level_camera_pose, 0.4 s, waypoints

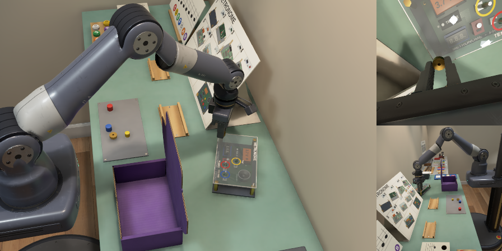R 129 986 943, 0 100 0, -29 0 -96, 22. Base. Camera 1054, 2 71 70, 100 -3 0
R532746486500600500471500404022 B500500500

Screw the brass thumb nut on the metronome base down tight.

R532746486502600502409502459014
